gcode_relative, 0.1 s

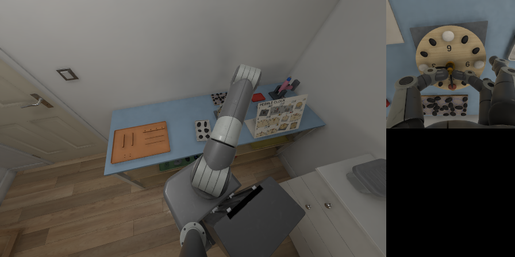R 434 -552 83, -1 -2 -100, 48 88 -2, 6, tips 0 -17 158, 30 94 176, 0 13 160, -30 95 176. Base. Head -34 57. Camera -2 117 939, 46 -31 -83, -56 -83 0

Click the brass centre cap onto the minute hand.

G91 G1 X0.0 Y0.0 Z0.0 A0.0 B0.0 C0.0 S11.2
M100 (thumb) 0.0 -1.1 0.0
M100 (middle) 0.0 2.0 0.1
